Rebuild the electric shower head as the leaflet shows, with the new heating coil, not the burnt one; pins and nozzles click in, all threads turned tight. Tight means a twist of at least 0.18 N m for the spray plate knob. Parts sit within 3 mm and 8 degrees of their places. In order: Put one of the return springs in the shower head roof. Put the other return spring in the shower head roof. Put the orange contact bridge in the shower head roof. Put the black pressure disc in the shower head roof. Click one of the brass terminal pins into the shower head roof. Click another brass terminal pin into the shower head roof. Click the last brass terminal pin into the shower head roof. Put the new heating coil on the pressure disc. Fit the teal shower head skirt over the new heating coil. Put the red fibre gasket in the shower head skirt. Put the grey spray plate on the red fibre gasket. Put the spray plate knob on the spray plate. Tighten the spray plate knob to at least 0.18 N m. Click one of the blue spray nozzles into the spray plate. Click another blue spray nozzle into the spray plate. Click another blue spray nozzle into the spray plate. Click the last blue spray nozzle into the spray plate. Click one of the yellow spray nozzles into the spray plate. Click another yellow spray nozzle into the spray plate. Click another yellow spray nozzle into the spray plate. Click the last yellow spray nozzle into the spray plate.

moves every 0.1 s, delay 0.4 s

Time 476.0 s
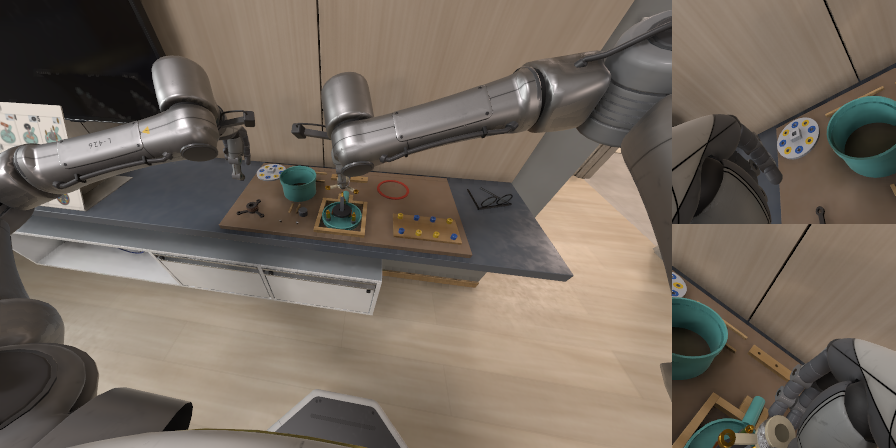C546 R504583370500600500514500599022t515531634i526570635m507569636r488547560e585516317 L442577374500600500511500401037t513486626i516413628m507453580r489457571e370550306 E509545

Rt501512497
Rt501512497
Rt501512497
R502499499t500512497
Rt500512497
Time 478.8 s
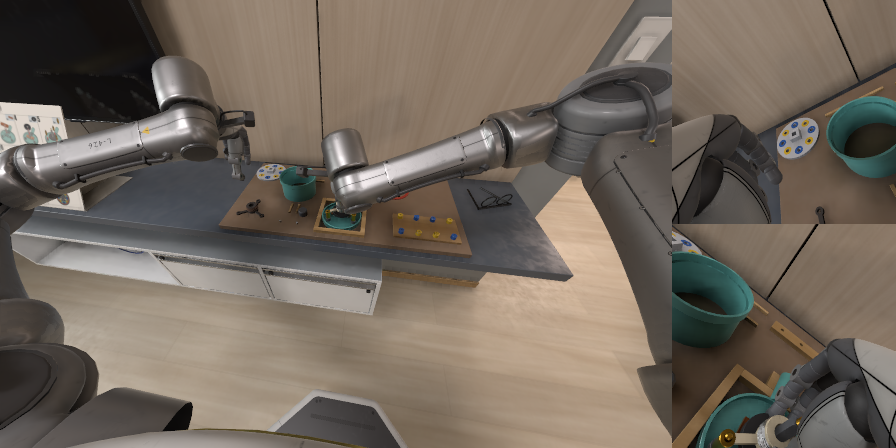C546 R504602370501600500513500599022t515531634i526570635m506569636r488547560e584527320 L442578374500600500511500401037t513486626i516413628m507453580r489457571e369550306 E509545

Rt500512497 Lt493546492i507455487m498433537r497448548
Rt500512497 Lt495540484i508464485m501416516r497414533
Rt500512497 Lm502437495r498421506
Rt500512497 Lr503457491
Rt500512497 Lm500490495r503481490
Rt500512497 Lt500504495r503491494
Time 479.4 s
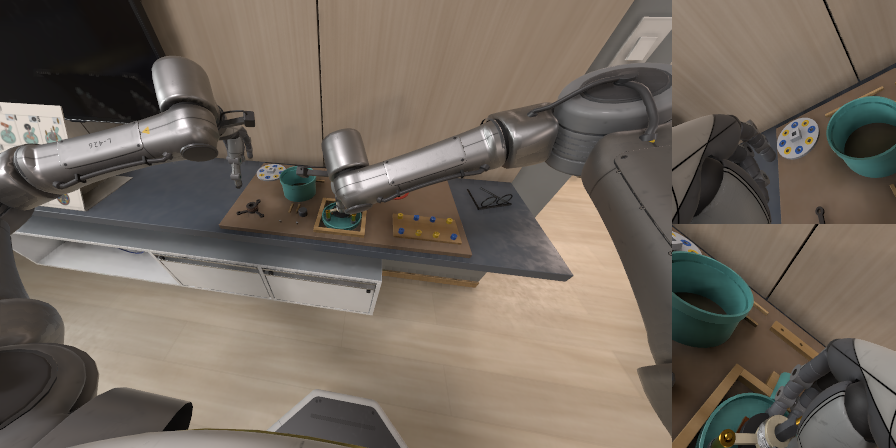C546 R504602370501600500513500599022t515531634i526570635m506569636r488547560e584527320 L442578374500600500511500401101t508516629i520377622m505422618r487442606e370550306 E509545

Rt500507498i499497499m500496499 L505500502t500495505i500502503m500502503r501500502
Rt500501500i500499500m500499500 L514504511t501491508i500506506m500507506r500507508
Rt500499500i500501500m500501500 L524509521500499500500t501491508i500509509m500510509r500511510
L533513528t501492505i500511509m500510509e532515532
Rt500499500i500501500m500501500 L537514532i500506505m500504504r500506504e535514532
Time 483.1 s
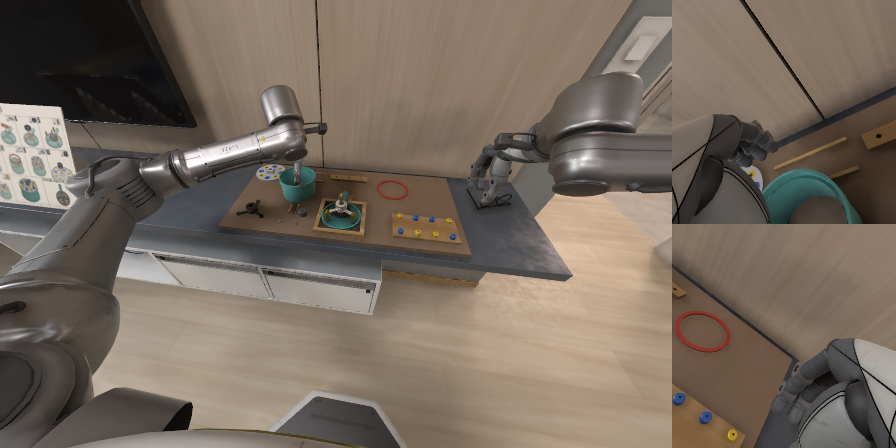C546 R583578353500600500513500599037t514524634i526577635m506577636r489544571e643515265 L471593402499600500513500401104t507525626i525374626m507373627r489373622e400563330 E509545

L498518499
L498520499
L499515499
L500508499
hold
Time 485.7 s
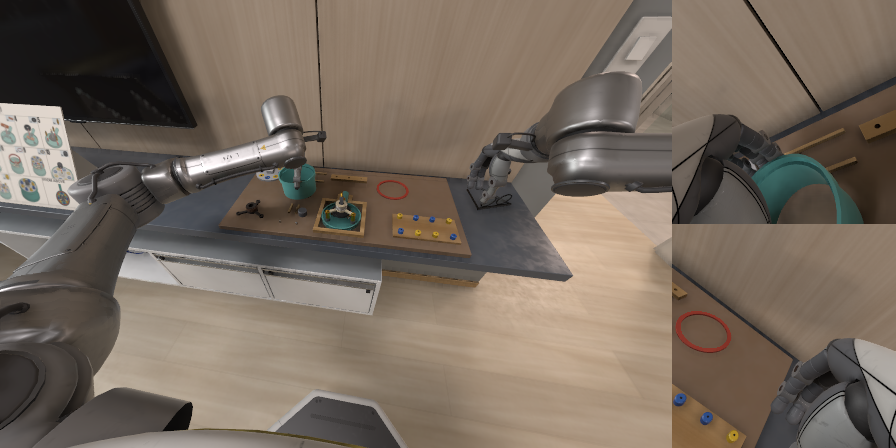C546 R582578353500600500513500599037t514524634i526577635m506577636r489544571e643515265 L471595401500600500513500401104t508515630i525391635m507388635r489391632e400564330 E509545

L535476468t498486502e523483511
L535478467t498486502e520467510
L536478466t498487502e519454508
L535481466t498487502e519449505
L534484468t498487502e523454504
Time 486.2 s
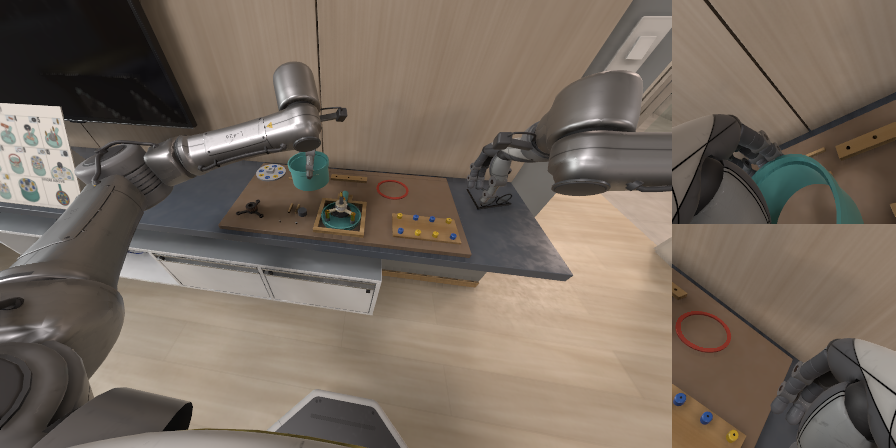C546 R582578353500600500513500599037t514524634i526577635m506577636r489544571e643515265 L484581390500600500513501401104t508515630i525390635m507388635r489391632e406558334 E509545

L530490472t498487502r501504501e522462502
L519501481t498487502e516482502
L508512491t497487502e507501502
L501511497t497487502r500503500e500505501
L499505499t497487502e500505501
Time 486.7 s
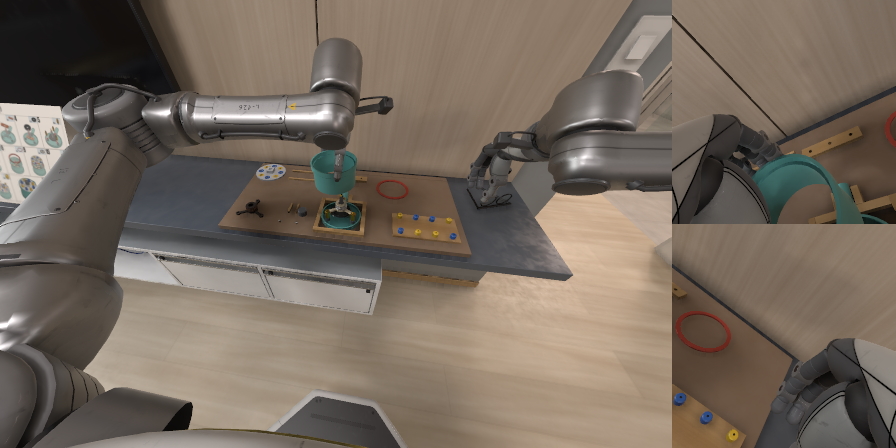C546 R582578354500600500513500599037t514524634i526577635m506577636r489544571e643515265 L504572372499600501513501401104t508515630i525390635m507388635r489391632e418533337 E509545

R499499499 Lt497487502e500501500
Lt497487502r501504501
Lt497487502r501505501
L499500500t497487502
L498507501500500503500t497487502r501504501
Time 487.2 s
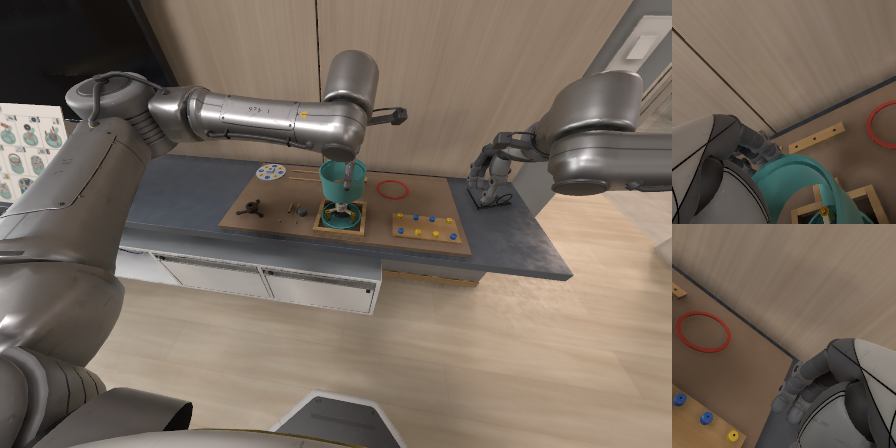C546 R582578354500600500513500599037t514524634i526577635m506577636r489544571e643515265 L506575370500600500513500401104t508515630i525390635m507388635r489390631e420533338 E509545

L498517501499500505500t497487502
L498527500499500504500t497487502
L499532500500500502500t497487502
L499533499t497487502r500503501
L499530499t497487502
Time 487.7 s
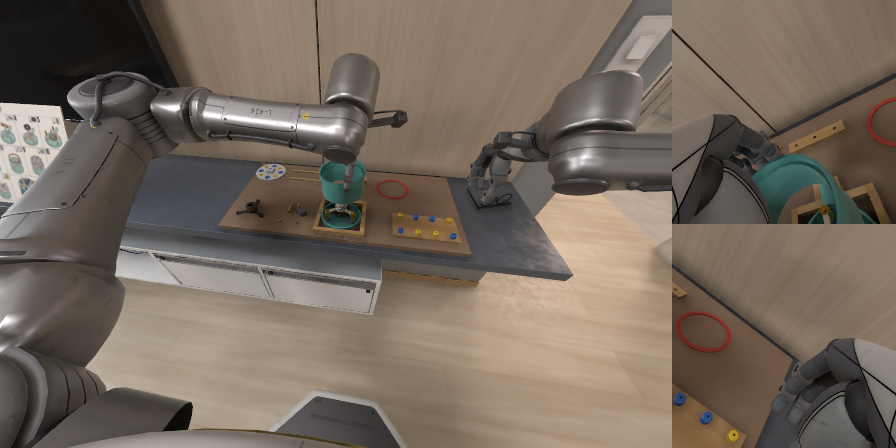C546 R582578354500600500513500599037t514524634i526577635m506577636r489544571e643515265 L506577371497600500513500401104t508515630i525390635m507388635r489391632e420533338 E509545

L498523499t497487502
L499515499t497487502
L499507499t497487502
L499502499t497487502
Lt496487502
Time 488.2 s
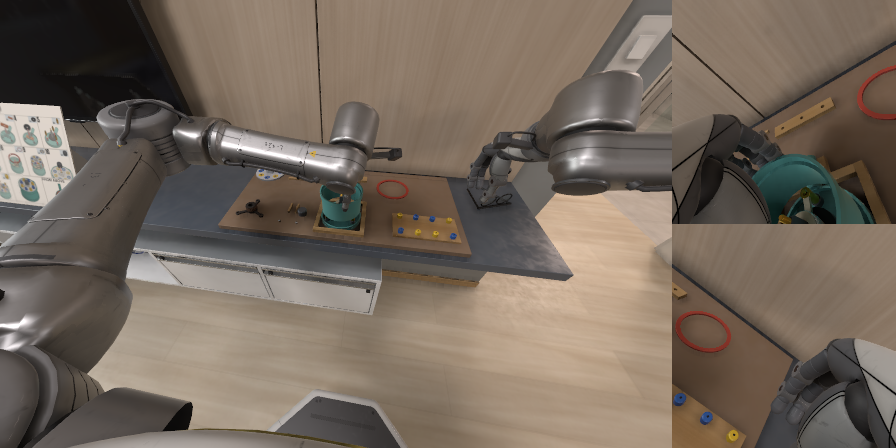C546 R582578354500600500513500599037t514524634i526577635m506577636r489544571e643515265 L505593371494600499513500401104t508515630i525390635m507388635r489390632e422542339 E509545

Lt496487502m499510501
Lt496487502
L500501499t496487502
L500503499500500501500t496487502r501502500
L500504499t496487502
L500503499500500501500t496487502
L499504499t496487502r501503500
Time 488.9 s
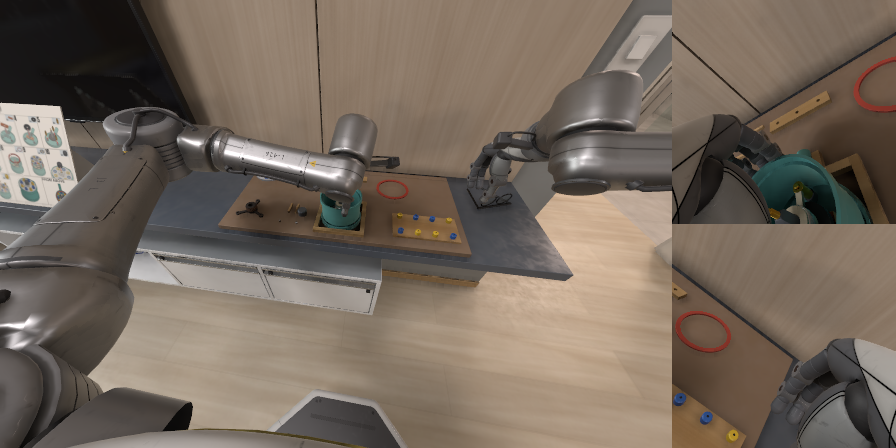C546 R582578354500600500513500599037t514524634i526577635m506577636r489544571e643515265 L505596371494600499513500401104t508515630i525391635m507388635r489391632e422545339 E509545

L499504499t496487502
L498503499t496487501i499514502r500504501
Lt496487501
Lt496488501
Lt496488502
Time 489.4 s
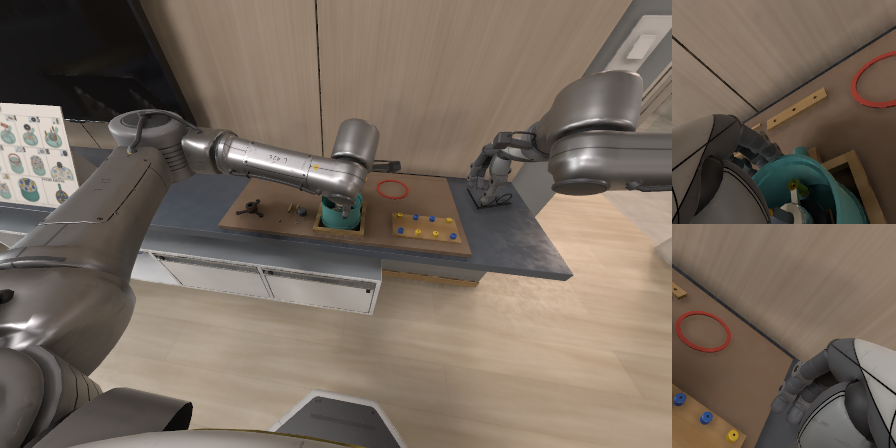C546 R582578354500600500513500599037t514524634i526577635m506577636r489544571e643515265 L506598371493600499513500401104t508515630i525391635m507388635r489390632e423546340 E509545

Lt496488502
Lt496488502r501503500
Lt496487502
L499500500t496487502
Lt495488502r501504501
Lt495488502
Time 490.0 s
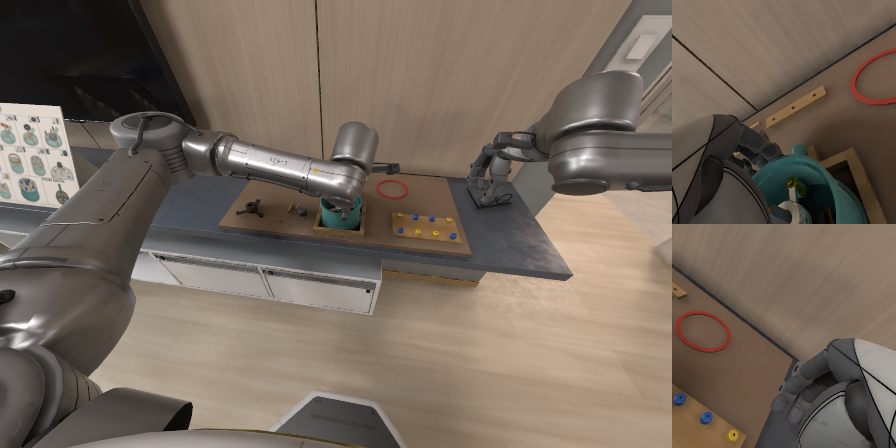C546 R582578354500600500513500599037t514524634i526577635m506577636r489544571e643515265 L505599371493600499513500401104t508515630i525391635m507389635r489391632e422546340 E509545

Lt495487502
Lt495487502
Ri499502501m500499499 Lt495487502r500503500
Rt499492501i498511502m500490494 Lt495487502
Rt497480502i495523502m499479477 Lt495487502
Rt495472499i494529499m500472458 Lt495487502r501504501
Rt496475497i493522497m501482455 Lt495488501
Lt495488501
Lt495488501
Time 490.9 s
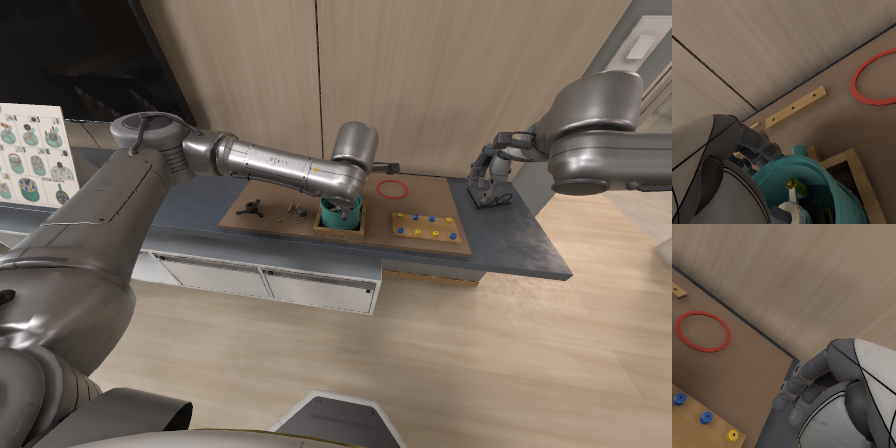C546 R582578354500600500513500599047t512514636i524590638m506565626r489544571e643515265 L505599371493600499513500401104t508516630i525391635m507389635r489391631e423546340 E509545

Rm500500497 Lt495488502
Lt495488502
R496501506t501506501i500497501 Lt497494501i500507502m500505501r500502500
R490506518t501509501i499494501 Lt500499500i500499500m500499500r500499500
R483512530500501500500t502511500i500491500 Lt500500499
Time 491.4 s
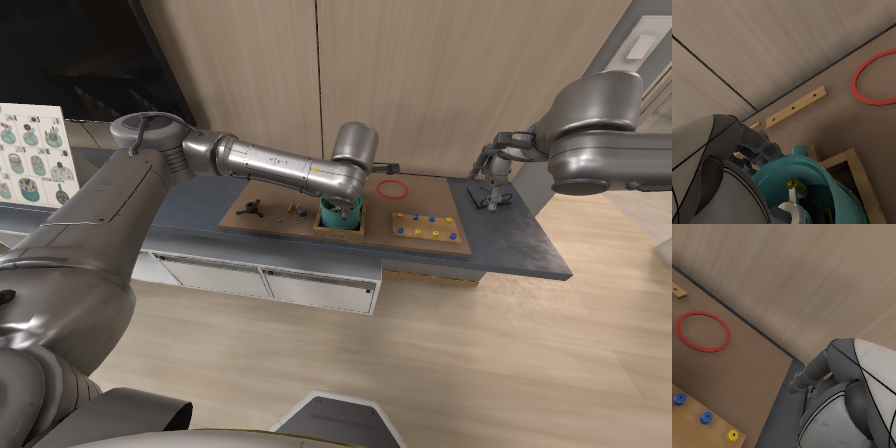C546 R582578354500600500513500599072t509490633i517610635m507547581r489544571e643515265 L505599371493600499513500401104t508515630i525391635m507389635r489391632e423546340 E509545

R478516539t502510500i500490499e479507544 Lt500500499r500499500
R477517543t502510498i500491499 Lt500500499i499500500m500499500r500499500
R476517544t502510495i500491496 Lt500501500i500499500r500498500
R476518544t503510492i500491493 L495494499t499504498i500495499m500495498r500495498
R476517544t503510490i500491490 L489486499t499509497i500489496m500490494r500489494e492488497
R476517544t502510493i500491492e467515539 L476479500t499509497i500487493m500490494r500489494e478485494
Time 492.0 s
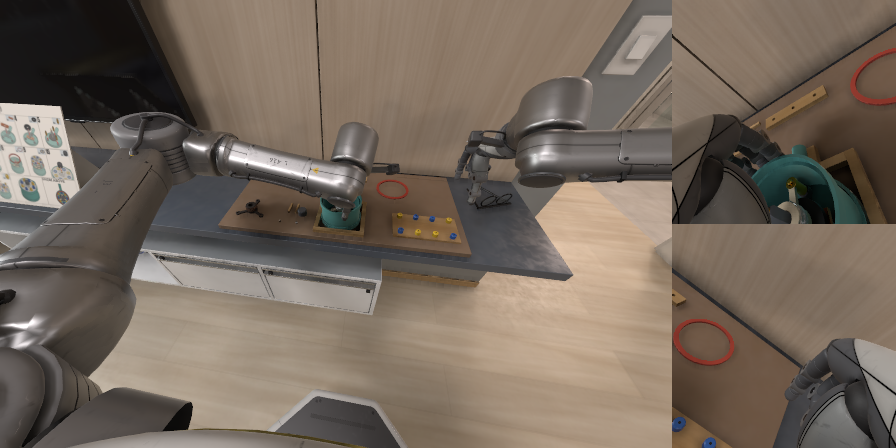C546 R576583367500600499513501599052t511504634i517598635m507547581r489544571e635518281 L505600371493600499513500401104t508518628i525390634m507387635r489389632e423547340 E509545

R476517544501501500500t502509497i501491496e465515537 L461477501500500499500t499504499i500491495r500491495e462487488
R476517544t501507500i501490499e463517536 L449478502500500498500t500499500i500496497e451488481
R476519544t501504500i501490500e461522534 L444480502500500498500t500497501e446489476
R477517543t500503500i500495500e459522531 L444480502500500498500t500497501e446487472
R479517541t500503500i500495500e458521528 L444481502500500498500t500498501m499500500
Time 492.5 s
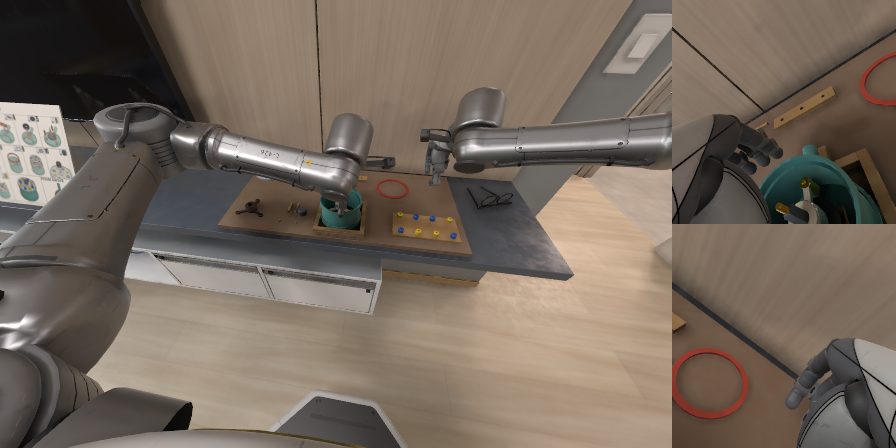C546 R565592387500600499513501599029t514519623i517583625m507547581r489544571e623524298 L501595371493600499513500401104t507526626i525379631m507378630r489379627e418542338 E509545

R483518534t500503500i500496500 L444481502500500498500t500498500
R488517524t501505500 L444481502i500501500
R494512513t501505500 L445481502500500499500
R498505505t500502499i500497499 L446483502500500498500
Rt500505498i501494497m500500498r500500498 L454488501
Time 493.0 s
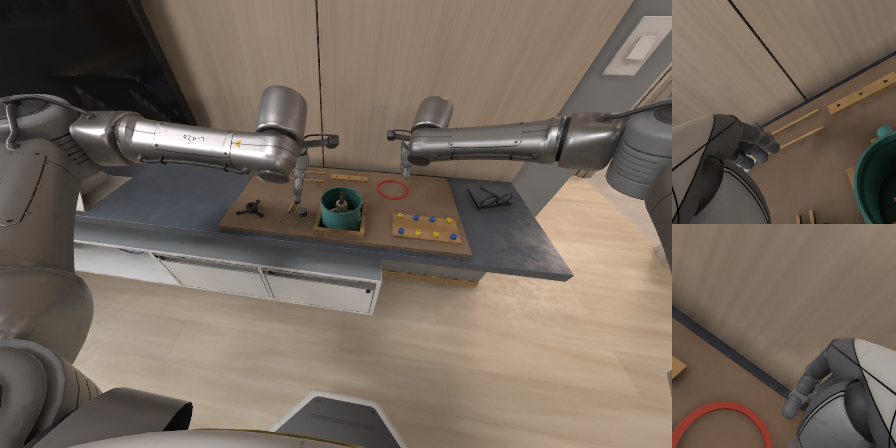C546 R553602410500600499514501599016t516527623i518571624m507547580r489544571e603533314 L474585372497600500513500401104t507524627i525375628m507375628r489375624e391536325 E509545

Rt500502500i500500499m500501500r500500501 L466495501
Ri500502501r500500501 L481501500
Rm500500501 L493501500
hold
hold
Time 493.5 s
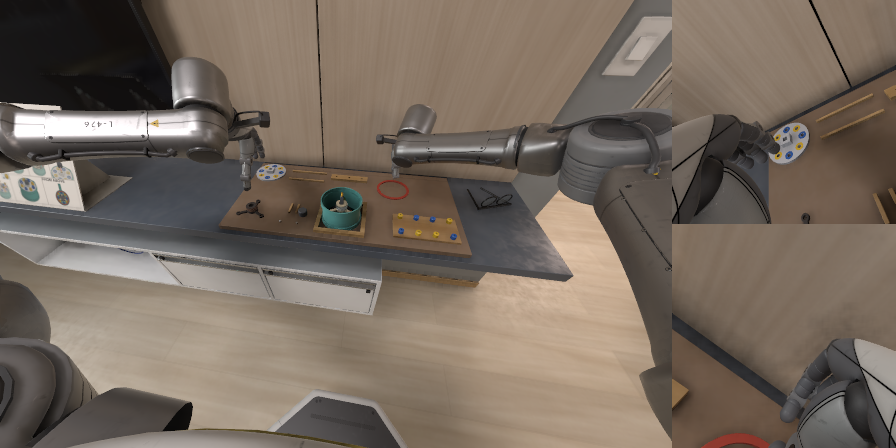C546 R550607417500600500514500599006t517534621i519565622m507547579r489544570e596538318 L445577374500600500512500401104t507522627i525376628m506375628r489375624e369530302 E509545

hold
hold
hold
L503499499
R502498498
hold
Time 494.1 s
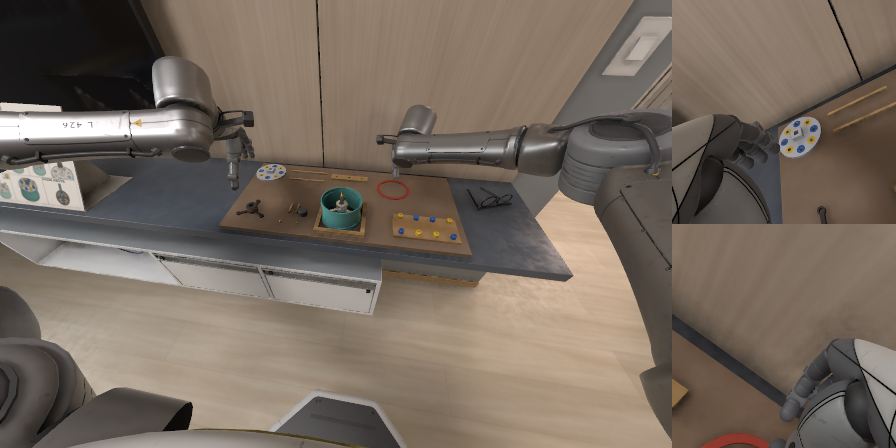C546 R550607417500600500514500599007t517534622i518568624m507547580r489544571e596538318 L441578374500600500512500401104t507522627i525376628m506375628r489375624e368530300 E509545

R501499499
hold
R500501499
R501509498
R501518498
R501520498
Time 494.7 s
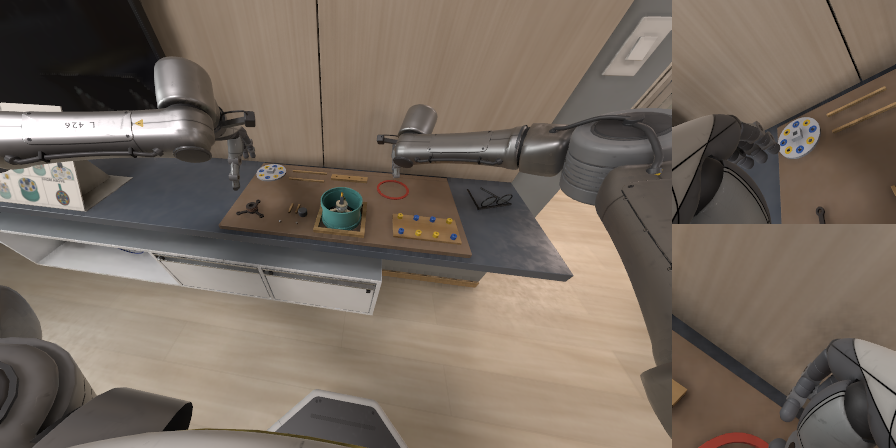C546 R550607417500600500514500599007t517534622i518568624m507547580r489544571e596538318 L442578374500600500512500401104t507522627i525376628m506375628r489375624e368530301 E509545

R500516499
R500509499
hold
R501500498
hold
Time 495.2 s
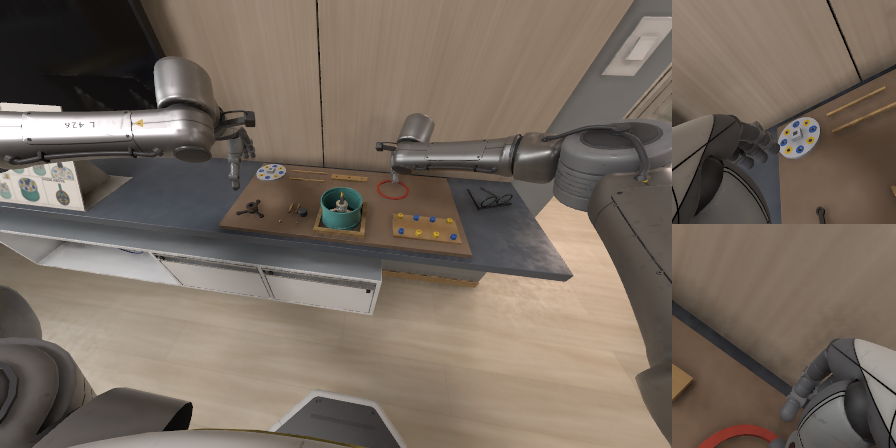C546 R550613417500600500514500599007t517534622i518568624m507547580r489544571e596542318 L442578374500600500512500401104t507522627i525376628m506375628r489375624e368530301 E509545

Rt500502500i499499500
Rt501505500i500495500
Rt501505500
Rt501505500
Rt501505500i501495500
Rt501505500i501495500
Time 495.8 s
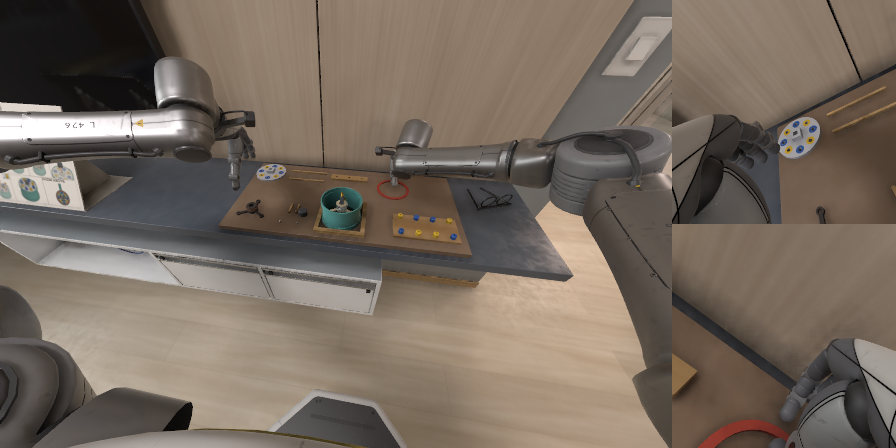C546 R550615417500600500514500599007t517534622i518568624m507547580r489544571e596544318 L442578374500600500512500401104t507522627i525376628m506375628r489375624e368530301 E509545

Rt501505500i501495500
Rt500499500i500495500
Rt500501499i500498499
Rt500505498i500496498m500500498r500500498
Rt501507498i501496498m500500496r500500497
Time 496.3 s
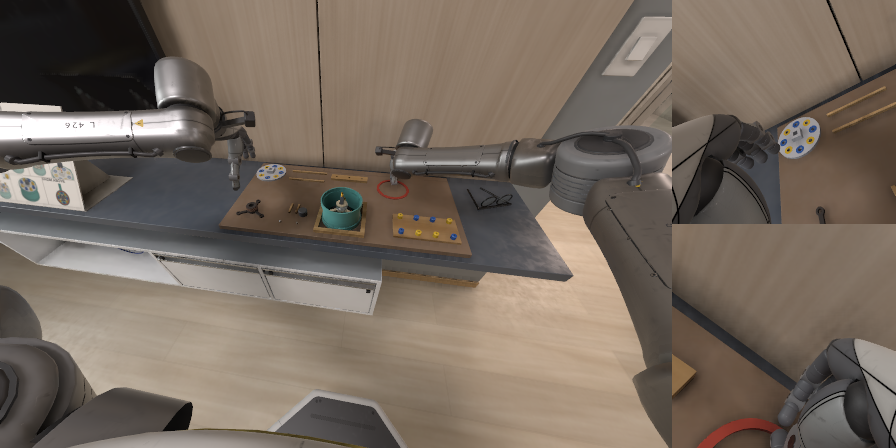C546 R550615417500600500514500599000t518542622i519562624m507547580r489544571e596544318 L442578374500600500512500401104t507522627i525376628m506375628r489375624e368530301 E509545

R501498498t501506498r500500497
R501496499i501496498m500500497r500500497
R500493499m500500497r500500497
R500489499i500495498m500500497r500500497
R499478497m500500497r500500497e498487500
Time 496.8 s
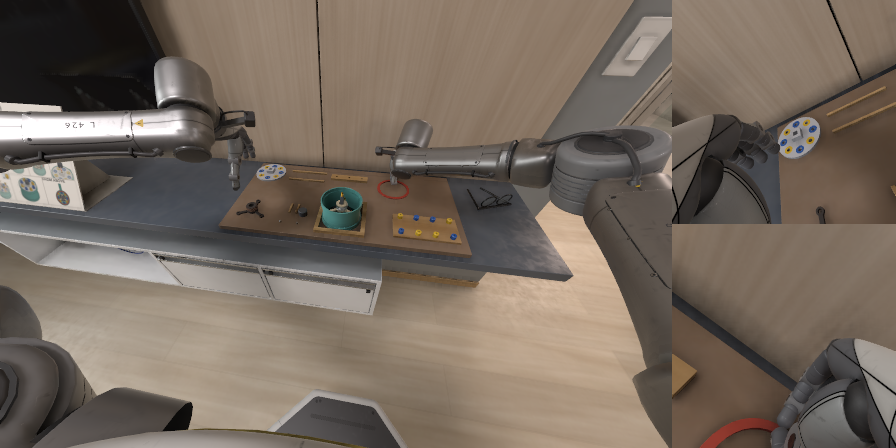C546 R550615417500600500514500599000t518543622i519561624m507547578r489544570e596544318 L442578374500600500512500401104t507522627i525376628m506375628r489375624e368530301 E509545

R498468496m500500497r500501497e498482500
R498474496e498487500
R499488498t500506498i501495497m500501497r500501498e497496501
Re496502502
Rt500506498r500501498 L501499499
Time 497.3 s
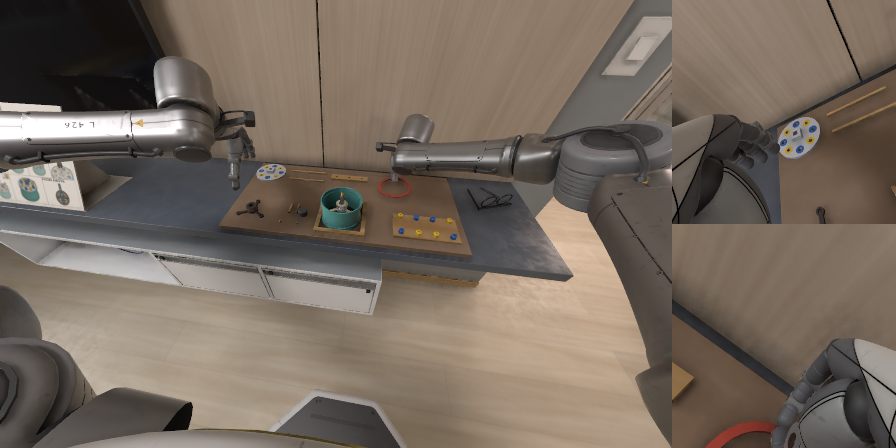C546 R550611417500600500514500599000t518543622i519561624m507547573r489544565e596541318 L442578374500600500512500401104t507522627i525376628m506375628r489375624e368530301 E509545

R499498497
R487486488
R473474477
R463469469e494477499
R460471467e491476499
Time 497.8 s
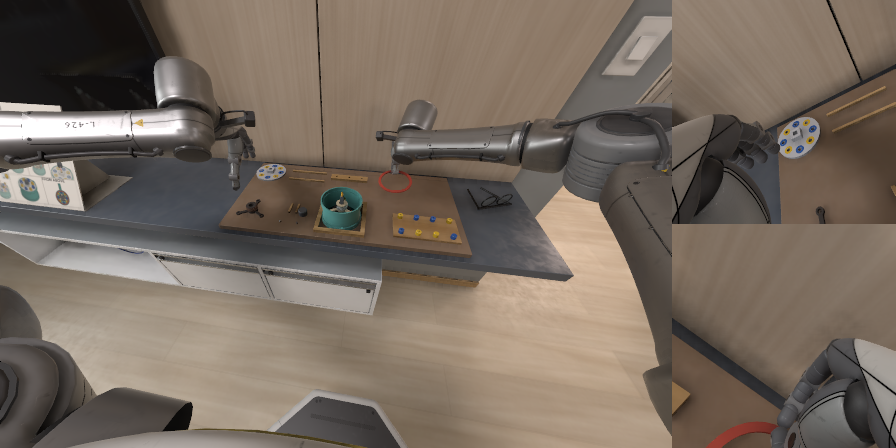C546 R549604416500600500514500599000t518543623i519561624m507548569r489545561e596536317 L442578374500600500512500401104t507522627i525376628m506375628r489375624e368530301 E509545

R458474467
R458476466
R457477465
R457478465
R457480466e477483503
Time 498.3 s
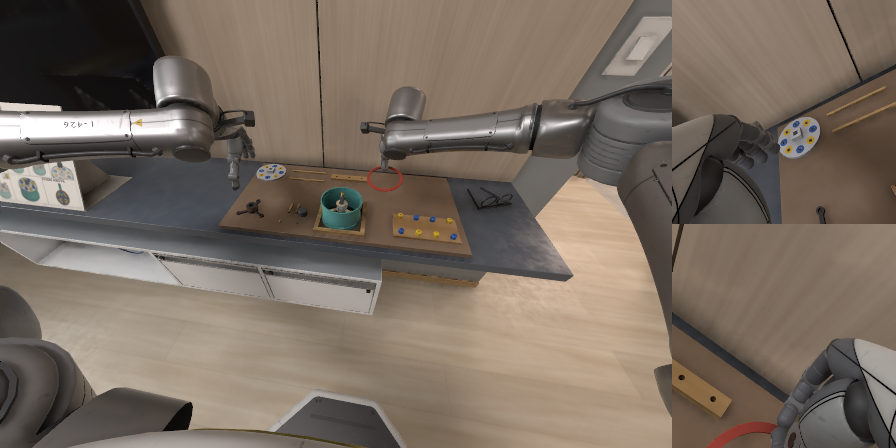C546 R536594405500600501514499599000t518543623i519561624m507548569r489546561e596528316 L442578374500600500512500401104t507522627i525376628m506375628r489375624e368530301 E509545

R460484468e476485503
R472497477e482495504
R486511487e489506505
R496512495
hold
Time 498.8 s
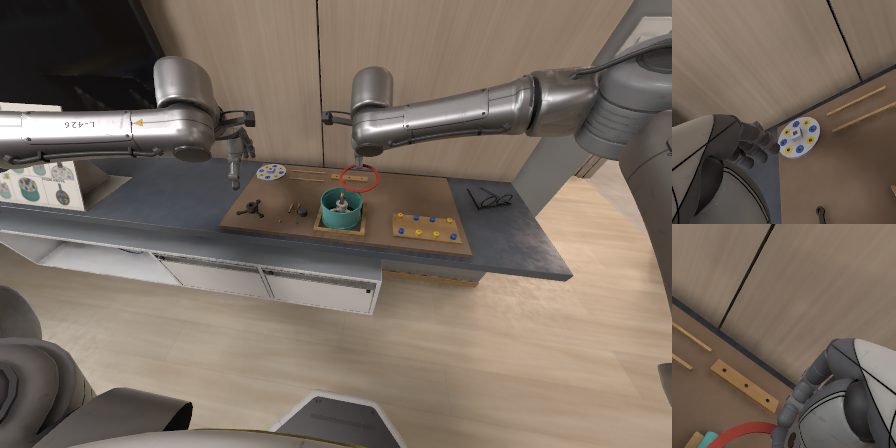C546 R512582387500600501514499599000t518543623i519561624m507548569r489546561e585517317 L442578374500600500512500401104t507522627i525376628m506375628r489375624e368530301 E509545

Rt500506497i501496498
hold
R500500499500500501500
R500506499500500503500
R500513499500500504500
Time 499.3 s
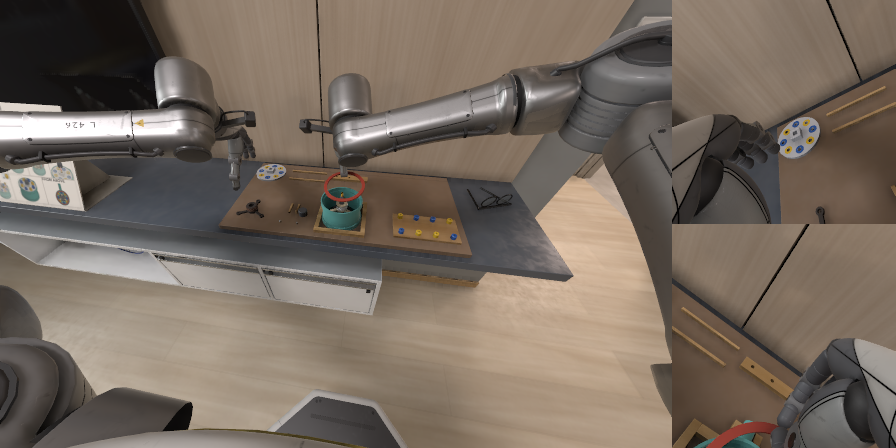C546 R506585382500600500514500599000t518543623i519561624m507548569r489546561e583518318 L442578374500600500512500401104t507522627i525376628m506375628r489375624e368530301 E509545

R499516499499499505500
R498516499499499506500
R499514498
R500512498499500502500
R501510498498500501500
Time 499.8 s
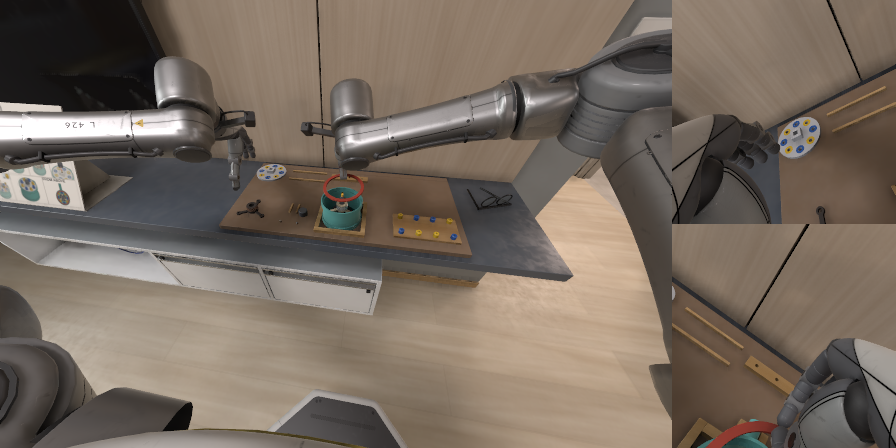C546 R506588382496600500514501599000t518544623i519561624m507548569r489546561e585522319 L442578374500600500512500401104t507522627i525376628m506375628r489375624e368530301 E509545

R501508498498500501500
R501506498497500500500
R501504499496500500500
R500503499496500500500
R500502499497500500500e496500501
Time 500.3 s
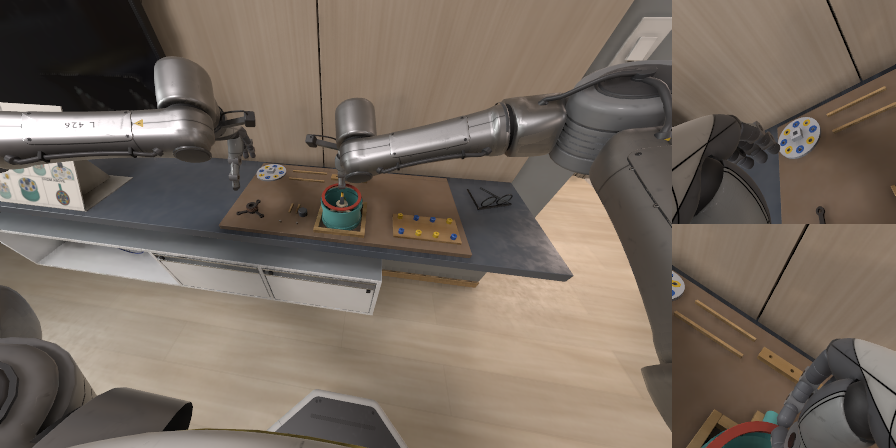C546 R505595382491600497513504599000t518544623i519561624m507548569r489546561e586527319 L442578374500600500512500401104t507522627i525376628m506375628r489375624e368530301 E509545

R501501499e496499501
hold
hold
hold
R501499500t500506497
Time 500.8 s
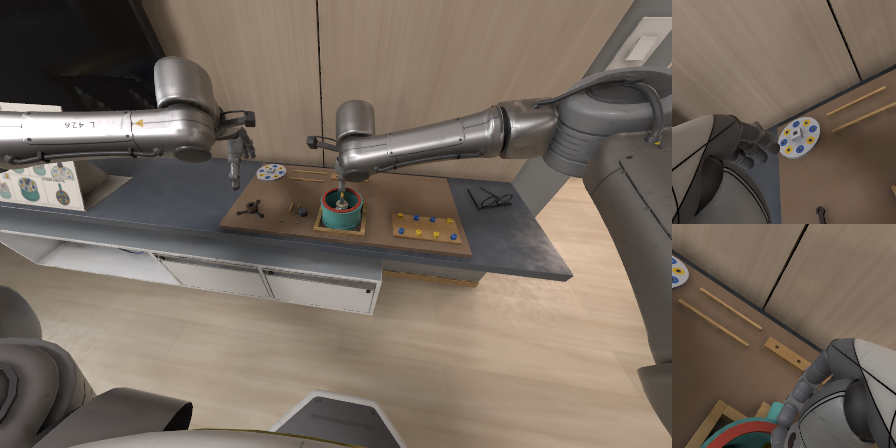C546 R505597381491599491513510599000t518544623i519561624m507548569r489546561e585527320 L442578374500600500512500401104t507522627i525376628m506375628r489375624e368530301 E509545

Rt500506497
Rt500506497
R501499499t500506497
Rt500506498
Rt500505498
Rt500505498
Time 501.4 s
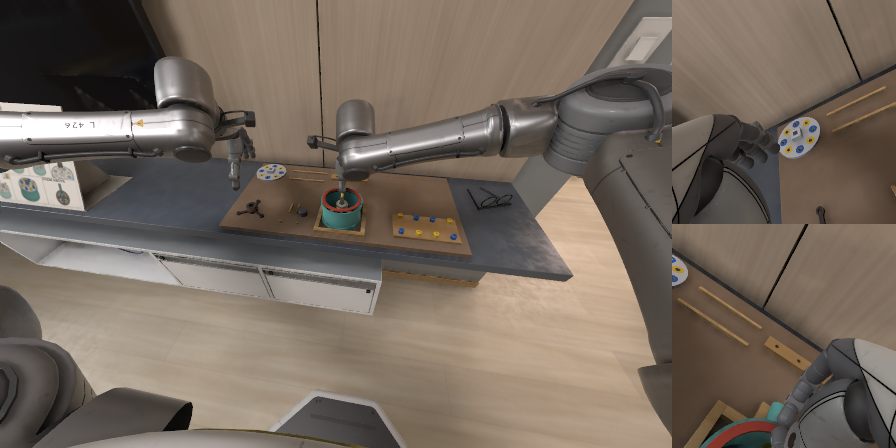C546 R505598382492599491513510599000t519544622i519561624m507548569r489546561e585527320 L442578374500600500512500401104t507522627i525376628m506375628r489375624e368530301 E509545

Rt500505497 Lt500499501i500501501r499502500
Rt500505497 Lt500496503i500505504m500503502r498521503
Rt500505498 Lt501491505i500509506m501508505r498564490
Rt500505498 Lt501489505i500510506m501510506r500575461
Rt500505498 Lm500508505r502551447
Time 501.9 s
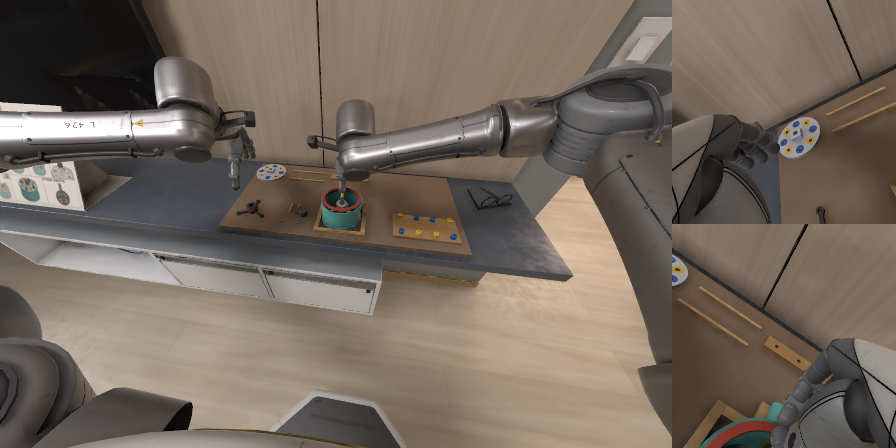C546 R505598382492599491513510599000t519544622i519561624m507548569r489546561e585527320 L442578374500600500512500401104t507522627i525376628m506375628r489375624e368530301 E509545

Rt500505498 Lm500505502r502517461
Rt500505498
Rt500505498 Lr501500495
Rt500505498
Rt500505498e504518502
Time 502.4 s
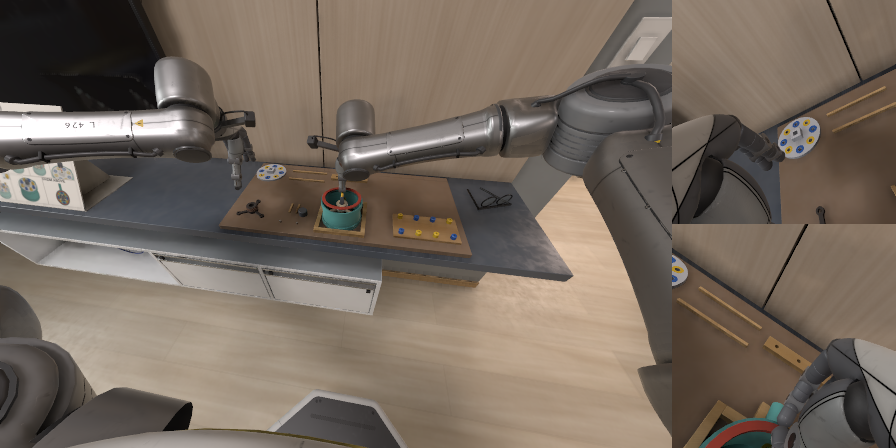C546 R505598382492599491513510599000t519544622i519561624m507548569r489546561e585527320 L442578374500600500512500401104t509511632i525387635m507385635r488454589e368530301 E509545

Rt500505498e506535504
Rt500505498e504545505
Rt500505498e501547504
Rt500504498e499546502 L501500500t501495501i501500500m500502500
Rt500502499i500498499 L500505513500501500500t501492501i501503500m500505500
